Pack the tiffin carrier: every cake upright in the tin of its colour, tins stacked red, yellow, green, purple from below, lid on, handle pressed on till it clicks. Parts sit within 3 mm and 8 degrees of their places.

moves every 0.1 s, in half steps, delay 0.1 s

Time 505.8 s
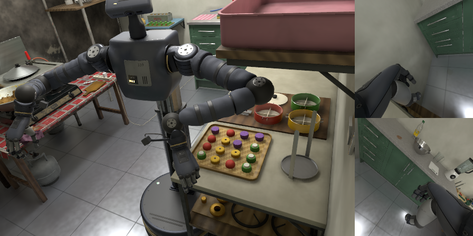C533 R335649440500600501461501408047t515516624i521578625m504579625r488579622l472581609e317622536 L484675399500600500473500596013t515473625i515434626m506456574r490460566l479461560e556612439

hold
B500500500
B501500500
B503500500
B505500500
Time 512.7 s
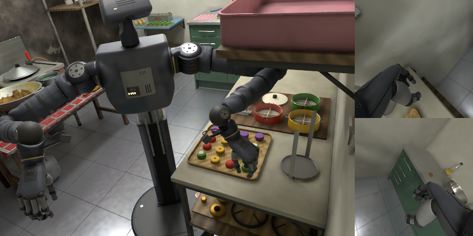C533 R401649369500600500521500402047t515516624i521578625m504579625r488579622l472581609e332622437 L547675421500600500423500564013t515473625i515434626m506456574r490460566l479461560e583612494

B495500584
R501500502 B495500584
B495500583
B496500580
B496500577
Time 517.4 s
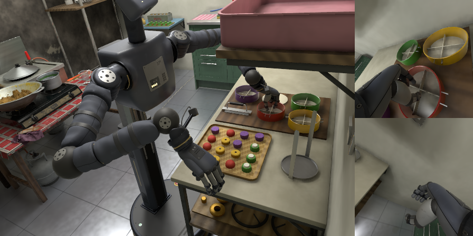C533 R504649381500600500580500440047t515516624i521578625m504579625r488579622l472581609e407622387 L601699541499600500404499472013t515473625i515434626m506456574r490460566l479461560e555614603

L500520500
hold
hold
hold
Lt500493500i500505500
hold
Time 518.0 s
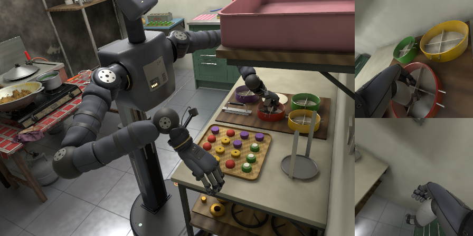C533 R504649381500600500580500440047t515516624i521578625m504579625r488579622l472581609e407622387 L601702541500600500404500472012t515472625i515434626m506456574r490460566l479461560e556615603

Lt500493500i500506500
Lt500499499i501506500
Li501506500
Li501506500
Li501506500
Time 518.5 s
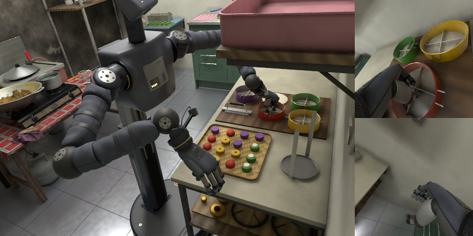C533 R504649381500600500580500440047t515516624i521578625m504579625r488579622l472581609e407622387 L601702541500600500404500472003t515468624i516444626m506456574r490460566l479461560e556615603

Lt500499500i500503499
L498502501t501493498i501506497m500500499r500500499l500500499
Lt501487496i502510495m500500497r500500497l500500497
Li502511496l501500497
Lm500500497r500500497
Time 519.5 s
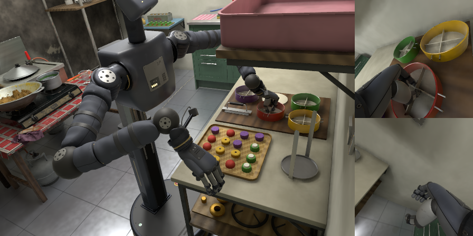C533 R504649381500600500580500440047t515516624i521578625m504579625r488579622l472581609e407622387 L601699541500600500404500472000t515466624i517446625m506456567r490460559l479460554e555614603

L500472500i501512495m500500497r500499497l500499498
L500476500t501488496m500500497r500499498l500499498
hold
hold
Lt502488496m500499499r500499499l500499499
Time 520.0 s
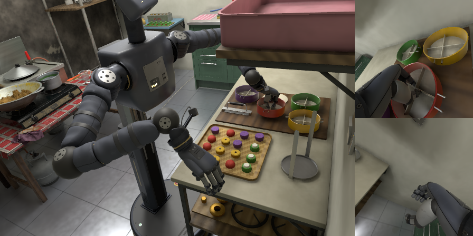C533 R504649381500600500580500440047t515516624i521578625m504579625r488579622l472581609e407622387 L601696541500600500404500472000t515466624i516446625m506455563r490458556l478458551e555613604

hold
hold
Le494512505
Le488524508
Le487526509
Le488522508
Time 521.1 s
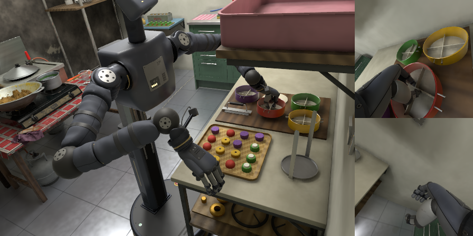C533 R504649381500600500580500440047t515516624i521578625m504579625r488579622l472581609e407622387 L601696541499600500404499472000t515466624i516446625m506455563r490458556l478458551e549624607

Le481536503
Le479540502
L499498498e476546501
Le472550498
Le469554495
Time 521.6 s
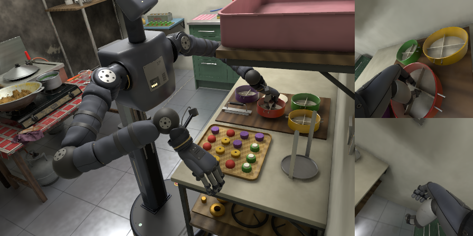C533 R504649381500600500580500440047t515516624i521578625m504579625r488579622l472581609e407622387 L601696541499600500404499472000t515466624i516446625m506455563r490458556l478458551e543636607

Le464560491
Le461564484
Le458566478
Le455568473
L500500500e454568465
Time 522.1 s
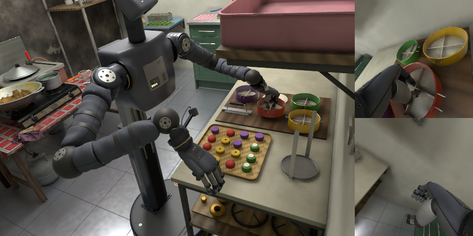C533 R504649381500600500580500440047t515516624i521578625m504579625r488579622l472581609e407622387 L601696541499600500404499472000t515466624i516446625m506455563r490458556l478458551e533653602

Le455566458
Le458558456
hold
hold
Le496504497
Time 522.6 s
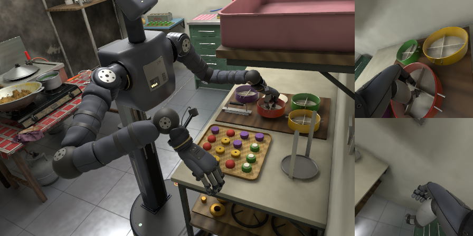C533 R504649381500600500580500440047t515516624i521578625m504579625r488579622l472581609e407622387 L601696541499600500404499472000t515466624i516446625m506455563r490458556l478458551e525664595

hold
hold
L499474494
L499448485500502500500
L501426466500504500500
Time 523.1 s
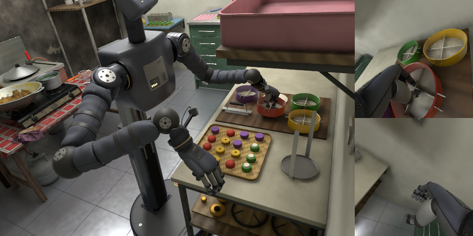C533 R504649381500600500580500440047t515516624i521578625m504579625r488579622l472581609e407622387 L601691540499600500404499473000t515466624i516446625m506455563r490458556l478458551e527664593

L500418446500504500500
L499420427500506500500
L498428414500508500500
L498432410500508500500
L500432409500508500500
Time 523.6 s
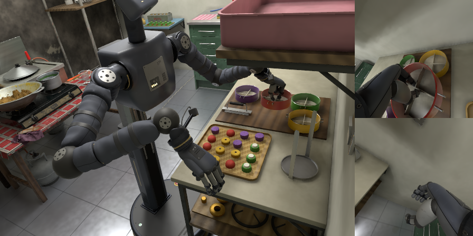C533 R504649381500600500580500440047t515516624i521578625m504579625r488579622l472581609e407622387 L601669518500600500402500479000t515466624i516446625m506455563r490458556l478458551e541661576

L500432411500508500500
L500434409498508501500e558458427
L499436411498508501500e576420465
L499440420500508500500e580398481
L499440425500506500500e565400470
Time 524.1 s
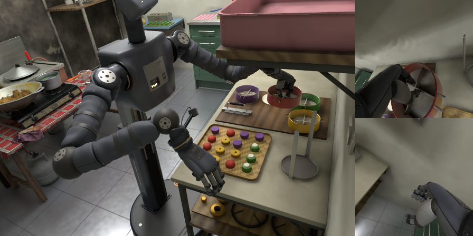C533 R504649381500600500580500440047t515516624i521578625m504579625r488579622l472581609e407622387 L601653496500600501401500486000t515466624i516446625m506455563r490458556l478458551e559645560

L500436418498506501500e550410448
L499438407498508501500e535422431
L499444402498508501500t503487496i502511496r499499500e517442418
L498460396498510501500e502460410
L498480392498510501500e492470408
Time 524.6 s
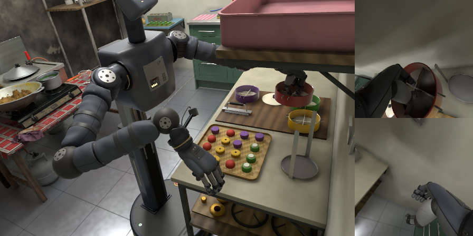C533 R504649381500600500580500440047t515516624i521578625m504579625r488579622l472581609e407622387 L601639472499600501400499493000t515465624i516446625m506455563r490457556l478458551e566627541

L498492392499510498500
L498496392499510498500
L499506407497508499500
L499518431497506499500
L499518462
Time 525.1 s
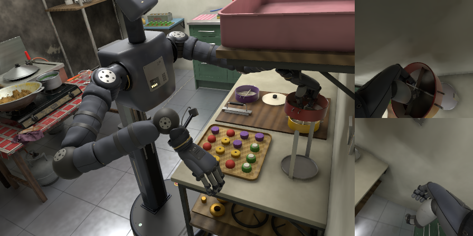C533 R504649381500600500580500440047t515516624i521578625m504579625r488579622l472581609e407622387 L601640446499600500400499500000t516465624i516445625m506455563r490457556l478458551e561621520

hold
hold
hold
L500498500
hold
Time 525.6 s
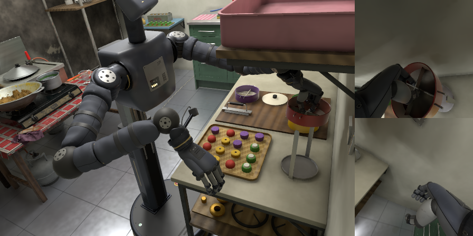C533 R504649381500600500580500440047t515516624i521578625m504579625r488579622l472581609e407622387 L601641444499600500400499501000t516465624i516445625m506455563r490457556l478458551e561621519

L499504498501500497500
L499516498503496492500
L498534496505492491500
L499550498502494495500
L499556498
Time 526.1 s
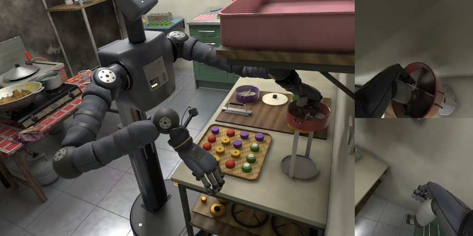C533 R504649381500600500580500440047t515516624i521578625m504579625r488579622l472581609e407622387 L601649443504600502400504497000t516465624i516445625m506455563r490457556l478458551e559625518

L500548500
L499542503
L499550503e496520511
L498566501e494524510
L500584500e488534508
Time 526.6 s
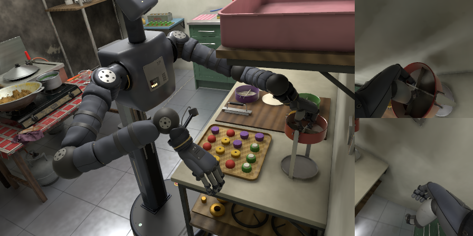C533 R504649381500600500580500440047t515516624i521578625m504579625r488579622l472581609e407622387 L601662443504600502400504497000t516465624i516445625m506455563r490457556l478458551e558631520

L500596500e483540506
L500600500e482538504
L501598502
L498596501
L498588501t501488496i502512495
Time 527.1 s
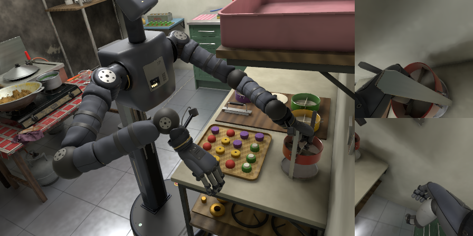C533 R504649381500600500580500440047t515516624i521578625m504579625r488579622l472581609e407622387 L601689443504600502400504497000t516465624i516445625m506455563r489457556l478458551e552641520

L498568501
L500548500
L500532500
L499520503
hold
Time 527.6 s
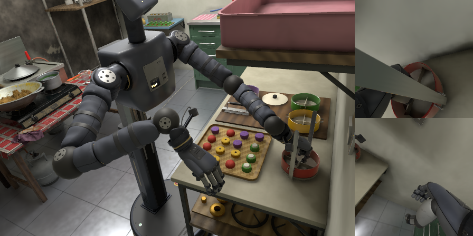C533 R504649381500600500580500440047t515516624i521578625m504579625r488579622l472581609e407622387 L601702444504600502400504497000t516465624i517445625m506455563r490457556l478458551e549645519

L500500500
L500500500
hold
Lt501492497i501508497
Lt500498499i500502499
Lt500501500i500499500
Lt500502500i500498500
Lt500504500i500497500
Lt500506500i499493500m500500501r500500501l500500501
Lt500516501i499482500m500502504r500500503l501502503
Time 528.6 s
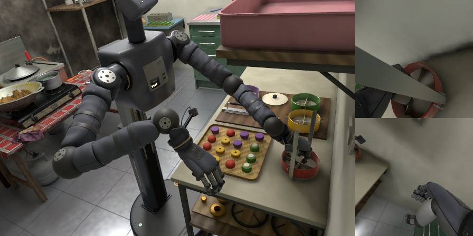C533 R504649381500600500580500440047t515516624i521578625m504579625r488579622l472581609e407622387 L601702444504600502400504497004t515468623i516442625m506455563r490457556l478458551e549645519

Lt500521501i499480500m500501503r500501504l501503504
Lt500521500m500501507r500502507l500501504
Lt500516499i500494500m500500506l500500502
Lt500510499m500500506r500499503l500500502
Lm500500504r500500502
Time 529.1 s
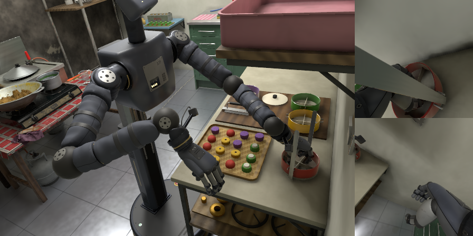C533 R504649381500600500580500440047t515516624i521578625m504579625r488579622l472581609e407622387 L601702444504600502400504497038t515492624i515422625m506457571r490459564l478460556e549645519

Lt500501500r500500502l501500502
Lt500499501
Lt500497501l501500502
Lt500496501
Lt500495500
Lt500494500r500501500l500501501
Lt500494500
Lt500494500
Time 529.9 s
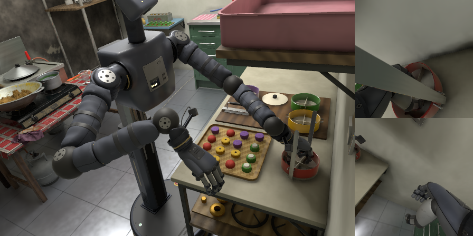C533 R504649381500600500580500440047t515516624i521578625m504579625r488579622l472581609e407622387 L601702443504600502400504497036t515490624i515422625m506457574r490460566l478461560e549645519

Lt499495500
Lt499495500
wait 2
L500494500t500498500
L500472500t500499500
L496446500500502500500
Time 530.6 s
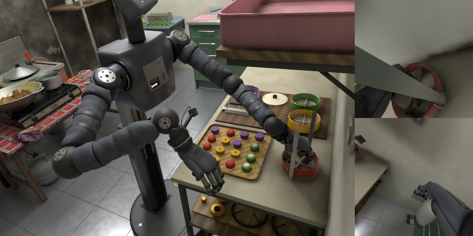C533 R504649381500600500580500440047t515516624i521578625m504579625r488579622l472581609e407622387 L601701444504600502400504497030t515484624i515422625m506457574r490460566l478461560e549645519

L482426504502506499500e524482522
L460428509504514498500
L427456514508526498500
L402486517511534499500
L390500521511536499500
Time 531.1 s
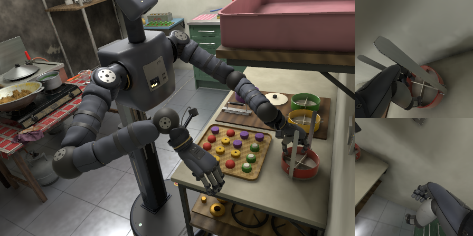C533 R504649381500600500580500440047t515516624i521578625m504579625r488579622l472581609e407622387 L587686446507600505401506515030t515484624i515422625m506457574r490460566l478461560e553645528

L390504521511538499500e502518535
L390510521513538498500e500514527
L390516521513538498500e494516519
L389518519512538501500e489518514
L389520519512536501500e488518508
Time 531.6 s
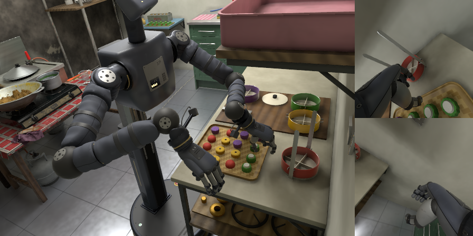C533 R504649381500600500580500440047t515516624i521578625m504579625r488579622l472581609e407622387 L560688451511599512411505545030t515484624i515422625m506457574r490460566l478461560e552650536

L390520521513536498500
L398520519511534499500
L420522515509528500500
L446522509506518499500
L473514504502510499500
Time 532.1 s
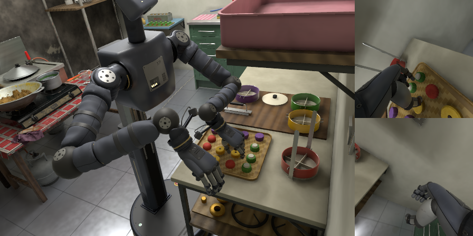C533 R504649381500600500580500440047t515516624i521578625m504579625r488579622l472581609e407622387 L535694456517597517428500569030t515484624i515422625m506457574r490460566l478461560e548655535

hold
hold
hold
hold
L504518498501498502500
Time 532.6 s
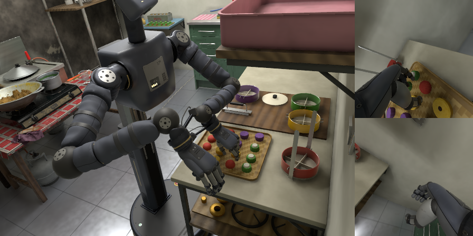C533 R504649381500600500580500440047t515516624i521578625m504579625r488579622l472581609e407622387 L533695456518597517430500571030t515484624i515422625m506457574r490460566l478461560e548655536

L507538496
L505546497e495506503
L502540499
L500522500
L498508501
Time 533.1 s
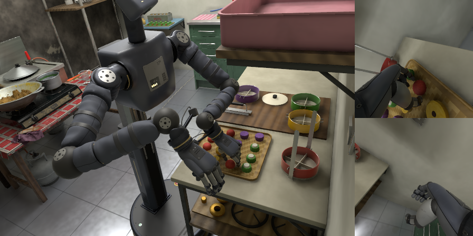C533 R504649381500600500580500440047t515516624i521578625m504579625r488579622l472581609e407622387 L534704456517597517429500571030t515484624i515422625m506457574r490460566l478461560e547657537

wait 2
Lt501496500i500504500
Li500505500
Lt501496500i500505500
Lt500496500i500505500
Lt500496500i500505500
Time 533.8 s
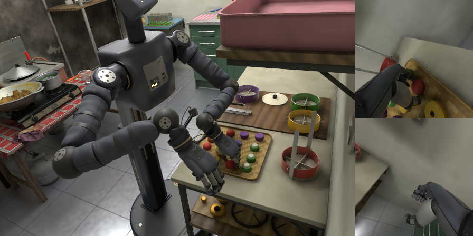C533 R504649381500600500580500440047t515516624i521578625m504579625r488579622l472581609e407622387 L534704456517597517429500571024t515481624i515427625m506457574r490460566l478461560e547657537

Lt500496500i500505500
Lt500498499i500503499m500500499l501500499
Lt500497499i500504499m500500497r500499498l501499498
Lt500495499i500506499r500500497l501500497
Li500505499m500500497r500500497
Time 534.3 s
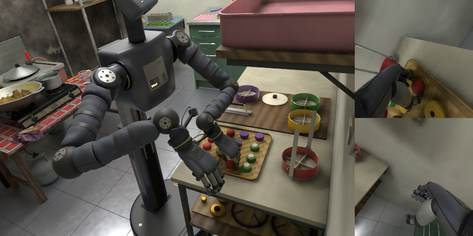C533 R504649381500600500580500440047t515516624i521578625m504579625r488579622l472581609e407622387 L534704456517597517429500571021t515479624i515429625m506457572r490460564l479461558e547657537

L500496500m500500497r500500497l500500498
L500476500
L504454500
L522442500500494500500
L544442498500486500500
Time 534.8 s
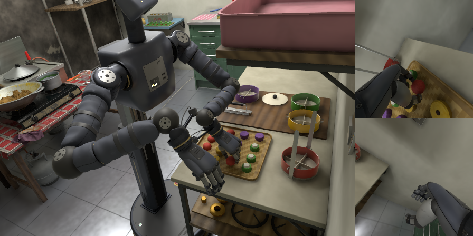C533 R504649381500600500580500440047t515516624i521578625m504579625r488579622l472581609e407622387 L536696456517597517428500570020t515479624i515430625m506457569r490460562l479461556e548655536

L574462497500476500500
L598484496500468500500e519478497
L609494495500464500500e518478496
L609494495500464500500m500499499r500499499l500499499e513480491
L608494498500464500500e510480488
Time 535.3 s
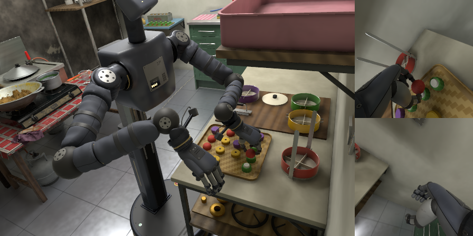C533 R504649381500600500580500440047t515516624i521578625m504579625r488579622l472581609e407622387 L564690455510597522410499543020t515478624i515430625m506456568r490459561l478460555e553649535

L608494498499466498500e509480482
L609494495501466497500e507478474
L609496495499466498500e506476466
L605494495499466498500e504472462
L598496496499468498500e501470457
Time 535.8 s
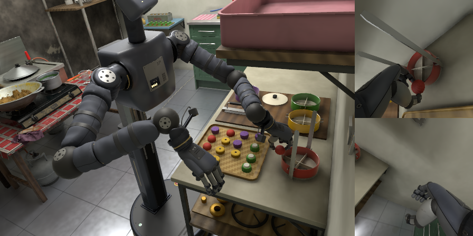C533 R504649381500600500580500440047t515516624i521578625m504579625r488579622l472581609e407622387 L590689454503597524401499516020t515478624i515430625m506456568r490459561l478460555e555643528

L577496498499474498500
L551496499499482498500
L526496498
hold
L500500500
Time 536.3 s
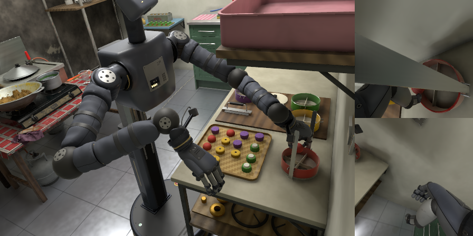C533 R504649381500600500580500440047t515516624i521578625m504579625r488579622l472581609e407622387 L602689454500597524400500501020t515478624i515430625m506456568r490459561l478460555e554638521

hold
L498504501
L498518501
L499536503501500502500
L499548503
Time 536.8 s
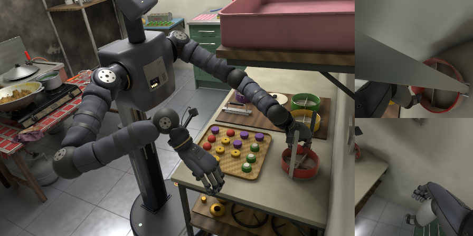C533 R504649381500600500580500440047t515516624i521578625m504579625r488579622l472581609e407622387 L602693454500597524400500502020t515478624i515430625m506456568r490459561l478460555e553640521

L499548503
L500538500
L500526500
L498514501
hold
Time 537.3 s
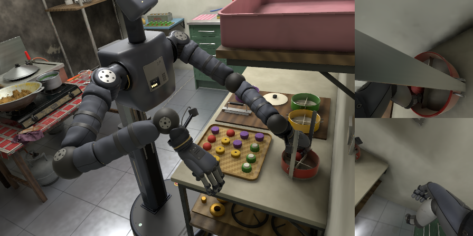C533 R504649381500600500580500440047t515516624i521578625m504579625r488579622l472581609e407622387 L602702454500597524400499502020t515478624i515430625m506456568r490459561l478460555e551643520

hold
hold
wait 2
Lt499498500i500502500
Lt499500500i500501500
Lt500502500i500498500
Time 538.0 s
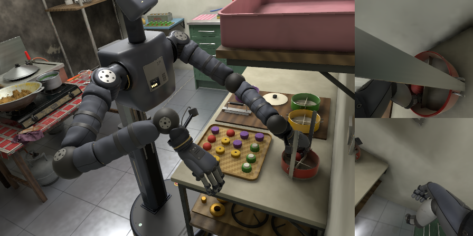C533 R504649381500600500580500440047t515516624i521578625m504579625r488579622l472581609e407622387 L602702454500597524400499502020t515478624i515430625m506456568r490459561l478460555e551643520

Lt501502500i500498500
Li500498500
hold
L500486500
L500464500
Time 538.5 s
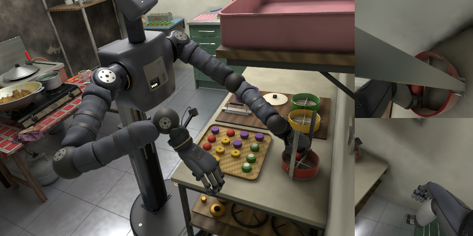C533 R504649381500600500580500440047t515516624i521578625m504579625r488579622l472581609e407622387 L602701454500597524400499502023t515480624i515428625m506456568r490459561l478460555e551642520

L496440496i500499500m500500501r500500501l500500501
L484420490i500498500m500501503r500500502l500501502
L464414486500502500500m500501505r500501503l501501503e517474503
L441420484498506501500r500501503l501501503
L433448504496514504500m500500503r500500502
